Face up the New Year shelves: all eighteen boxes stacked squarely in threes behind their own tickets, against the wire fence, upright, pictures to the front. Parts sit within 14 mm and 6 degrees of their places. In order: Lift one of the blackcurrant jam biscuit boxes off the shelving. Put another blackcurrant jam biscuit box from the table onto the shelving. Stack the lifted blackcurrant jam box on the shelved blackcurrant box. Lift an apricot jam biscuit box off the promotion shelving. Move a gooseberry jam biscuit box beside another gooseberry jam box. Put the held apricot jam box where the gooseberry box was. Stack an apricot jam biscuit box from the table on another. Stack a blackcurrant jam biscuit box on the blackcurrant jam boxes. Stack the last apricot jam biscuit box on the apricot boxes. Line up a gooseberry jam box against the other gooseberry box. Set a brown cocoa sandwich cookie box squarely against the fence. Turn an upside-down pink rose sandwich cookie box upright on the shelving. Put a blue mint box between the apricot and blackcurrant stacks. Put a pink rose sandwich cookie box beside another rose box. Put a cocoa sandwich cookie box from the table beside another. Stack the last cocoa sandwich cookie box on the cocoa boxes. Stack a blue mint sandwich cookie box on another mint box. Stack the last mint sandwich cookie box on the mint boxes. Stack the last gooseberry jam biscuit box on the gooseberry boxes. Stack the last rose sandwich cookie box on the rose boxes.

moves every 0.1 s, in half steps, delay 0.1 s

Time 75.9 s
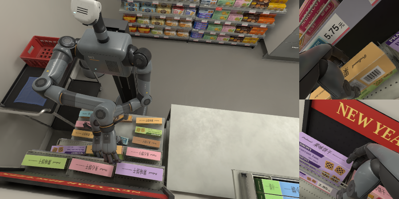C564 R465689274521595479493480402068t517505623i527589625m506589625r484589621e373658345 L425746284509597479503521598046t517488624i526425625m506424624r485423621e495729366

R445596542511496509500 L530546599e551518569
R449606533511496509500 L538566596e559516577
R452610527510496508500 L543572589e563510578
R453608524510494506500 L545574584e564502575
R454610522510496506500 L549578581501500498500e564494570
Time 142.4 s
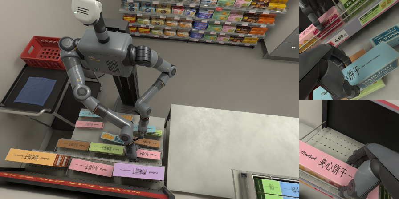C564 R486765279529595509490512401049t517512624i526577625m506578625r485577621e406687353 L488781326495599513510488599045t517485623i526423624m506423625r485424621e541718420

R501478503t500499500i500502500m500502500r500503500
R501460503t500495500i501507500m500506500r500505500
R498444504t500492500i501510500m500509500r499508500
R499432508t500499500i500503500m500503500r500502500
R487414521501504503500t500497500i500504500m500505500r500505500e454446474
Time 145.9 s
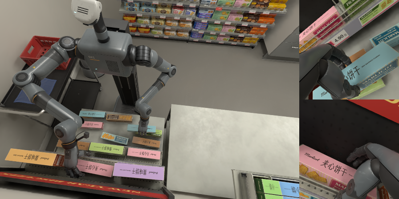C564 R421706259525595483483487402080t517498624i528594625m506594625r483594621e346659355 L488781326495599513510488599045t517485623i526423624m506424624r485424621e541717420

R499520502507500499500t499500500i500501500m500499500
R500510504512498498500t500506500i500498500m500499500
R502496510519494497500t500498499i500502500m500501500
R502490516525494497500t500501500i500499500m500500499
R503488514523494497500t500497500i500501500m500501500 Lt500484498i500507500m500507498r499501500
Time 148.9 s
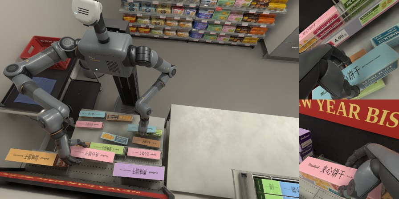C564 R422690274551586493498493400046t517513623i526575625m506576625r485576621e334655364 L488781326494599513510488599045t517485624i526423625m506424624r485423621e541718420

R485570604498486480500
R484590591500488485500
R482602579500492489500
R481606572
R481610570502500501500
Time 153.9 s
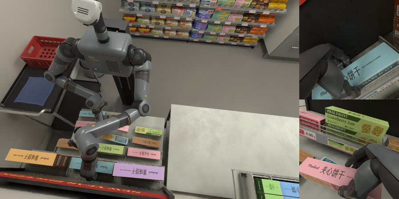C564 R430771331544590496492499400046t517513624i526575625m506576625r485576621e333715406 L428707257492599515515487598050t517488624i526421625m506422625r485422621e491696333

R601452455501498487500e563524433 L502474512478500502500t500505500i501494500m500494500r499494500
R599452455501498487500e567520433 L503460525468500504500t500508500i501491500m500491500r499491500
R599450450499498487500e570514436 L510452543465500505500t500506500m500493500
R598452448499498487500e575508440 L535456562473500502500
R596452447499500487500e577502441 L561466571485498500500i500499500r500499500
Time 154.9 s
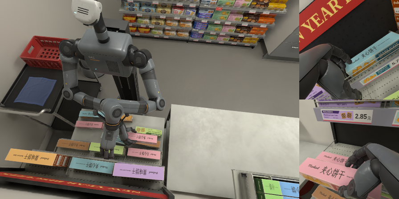C564 R482746301563578499496502400046t517513624i526575625m506576625r485576621e371718372 L454692280490598484513517598066t517495624i527412625m506412625r484412621e515709347

R522472405 L617490525504500500500
R500482422 L616490518
R491488444t502517498r500497499e512472477 L616490514505502498500
R490494472 L612492512505502498500
L602492510504502500500
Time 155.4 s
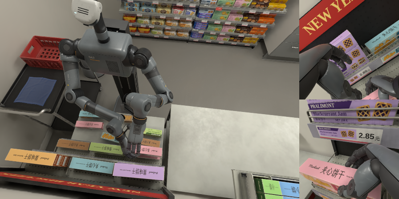C564 R486740282565576499496502400046t518513624i526575625m506575624r485576621e383709362 L485689285490599487514515598066t517494624i527412625m506412625r484412621e530713361

L579494509504500500500
R498500499 L552496506
L525498502
hold
Rt500517498r500499500 L498498499500500500500
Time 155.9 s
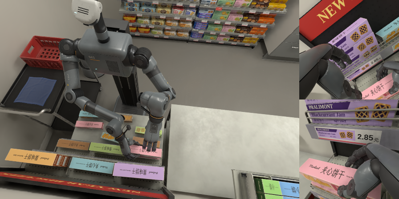C564 R486741281565576499496502400046t518513624i526575625m506575624r485575621e383709361 L501688287490599489515513598066t517494624i527412625m506412625r484412621e535713366

hold
R500500500501500498500 L498502504
R498514495504500495500 L502520512505502498500
R495528491507498494500 L505542519510502496500
R496536490508498492500 L507572531515504495500
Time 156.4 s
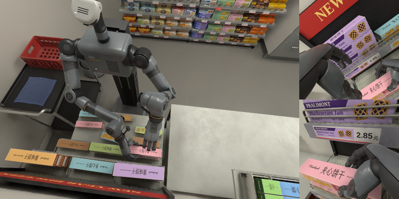C564 R486743281567575500496504400046t517513624i526575625m506575624r485576621e383709362 L501691288491599491516510598066t517494624i527412625m506412625r484412621e535714367

R496534490509498495500 L507598544520504493500
R496526494506500496500 L508610553523504492500
R499516497504500500500t501512499i500493499m500495499 L507612557522504494500
Rt500504500i500498500m500498500r500499500 L501614559521504496500
R499498502500500500500t500499500i500501500m500501500r500501500 L496610561519502495500
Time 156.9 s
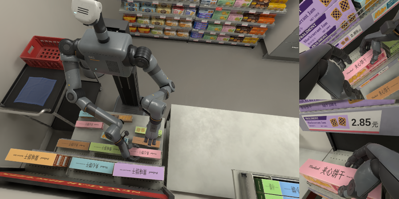C564 R485750279569572505498510401046t517513624i526575625m506575624r485576621e385709362 L503718301496599510519491598066t517494624i527412625m506412625r484412621e536721385

R500496504t500499500i500501500m500501500r500502500 L488608560515500495500
R500494504t500499500i500502500m500502500r500503500 L480610559512498496500
R500480504496500500500t500499500i500502500m500502500r500503500 L468608556510498498500
R500464506488500502500t500495500i501507500m500507500r499506500 L456608553508498497500
R500450515486500503500t500493500i501511500m500510500r499510500e478502502 L443602548503498497500
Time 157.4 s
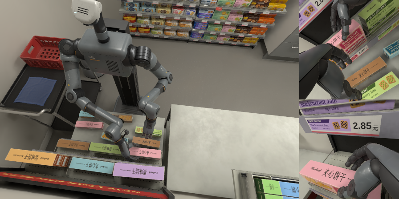C564 R485747280569573503498507400052t516510624i526578625m506578625r485579621e384709362 L498748317499598522518478596066t517494624i527412625m506412625r484412621e534725407

R497446529486500503500t500496500r499508500e470506505 L431596547500496500500
R475456548489500506500e452512512 L424590546496496500500
R448470567495498513500 L418584550493496501500
R423490574498498516500 L411576556490494502500
R407508572499498517500 L409566562488494504500
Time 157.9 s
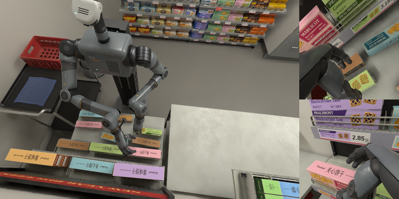C564 R478736291563577496498497400066t516505624i527588625m506588625r484588621e373712365 L478773330499598520514480597066t517494624i527412625m506412625r484412621e526727422

R400524569501500518500e408504544 L409556568485494505500
R399532564501500518500 L410546571484492506500
R400540558503500519500 L411540573484492506500
R400548553502500520500 L416534571484492506500
R399554551500502520500e427488561 L435526557487492505500
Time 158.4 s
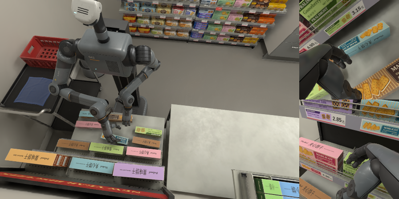C564 R451743308550586496497496400066t516505624i527588625m506588625r484588621e350714378 L454786349493600506507494600066t517494624i527412625m506412625r484412621e513725440

R399558551500502522500e431484562 L456516538490494504500e484488524
R403558551499504523500e441484564 L480508518e503496503
R406560549499504523500e447484565 L496504505
R406560549498506525500e453482565
R403562551498506525500e460482564
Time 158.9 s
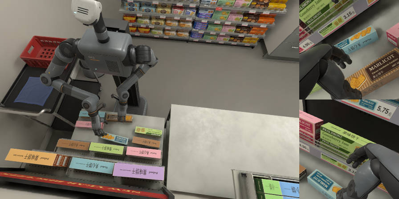C564 R423759322532595493495494400066t516505624i527588625m506588625r484588621e333710395 L445789356491600500504500600066t517494624i527412625m506412625r484412621e507722447

R406560549498506525500e466482562
R407562550497508527500e472484558
R410560549496508526500e478484554
R417556543496508524500e483486547
R436544534498506521500e490490535
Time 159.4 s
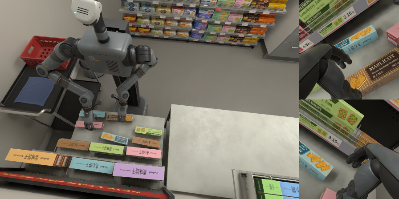C564 R397775335508599488490489401066t516505624i527588625m506588625r484588621e324705412 L445789355491600500504500600066t517494624i527412625m506412625r484412621e508722447

R456530523498504514500e495494522
R478514512
hold
hold
hold
R509488489507502499500t500497500i500503500m500504500r500503500 L503518499
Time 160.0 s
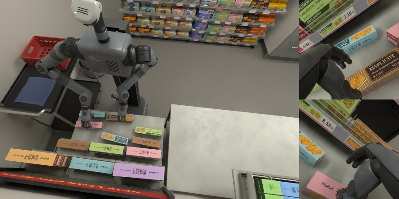C564 R389780339499599487488487402066t516505624i527588625m506588625r484588621e322703417 L445789355491600500504500600066t517494624i527412625m506412625r484412621e508722447

R520472478515502495500t500495500i500505500m500505500r500505500 L505538498
R536454461525502493500 L505548498
R547440450532502490500 L503546497t500498500i500501500m500503500r500503500
R557432448539500484500e516486405 L502542496t500492500i499506500m500508500r501509500
R567432450541498480500 L501534498t500489500i499510500m500512500r501512500e510510482
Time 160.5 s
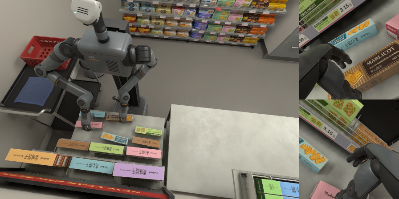C564 R396772332504600504486504401075t516501624i528593625m506592625r483593621e324703406 L446798355491600500504500600065t517494624i527412625m506412625r484412621e507724445

R576440454540494476500 L499520502t500489500i499510500m500512500r501512500e515506485
R583450461540490471500 Lt500490500i499510500m500505500r500505500e509502493
R588460472535484467500 Lt500498500i500500499m500499500r500501500
R582472480531484467500 Lt501492499i500501499m500501499r500501500
R564484488522486474500 Lt501486498i500504499m500503499r500502500
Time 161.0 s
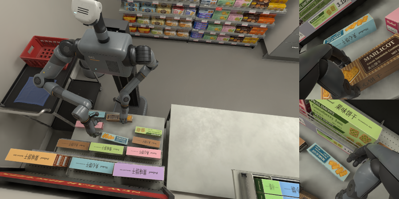C564 R417757322524588540500541409076t516500624i528593625m506593625r483593621e332701383 L446803355491600500504500600048t517487624i526422625m506422625r485423621e508725442

R542492492514490482500 L502498501t501486498i500506499m500504499
R519496495 L502484501501500503500t501484498i499509499m500508499
R505498498 L500466500500500504500r500503499
L500446500500500506500
L500432500497500507500t501484498
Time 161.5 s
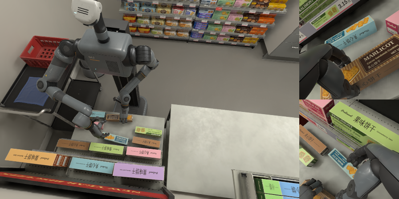C564 R427754320532579552513551415076t516500624i528593625m506593625r483593621e338702376 L446800355489599501504500600045t517485624i526423624m506423625r485423621e509724443

L497426492486500503500e521486511
L495426485473500493500e512488512
L494430474459500485500e499492513
L490438466450500484500e497500503
L487442458446502484500e507510483
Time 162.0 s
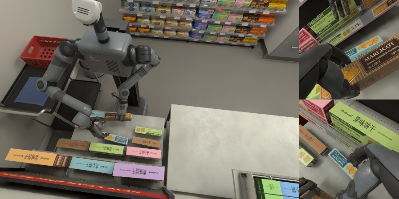C564 R427754321532579552513551415076t516500624i528593625m506593625r483593621e338702377 L446781351492598482505518598045t517485624i526423625m506423625r485423621e512721447

L489444450444504488500e521518461
L493448445445504492500
L495452446448506495500
L497462455458506497500
L497474471472504499500
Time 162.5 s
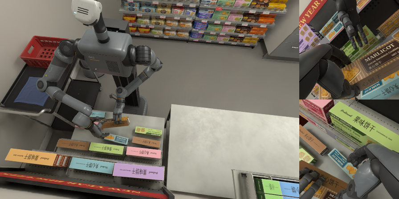C564 R427754321532579552513551415076t516500624i528593625m506593625r483593621e338702377 L444766337501578437511562577045t517485624i526423625m506423625r485423621e518725437

L497486486487502501500
hold
hold
hold
R505516509501496498500
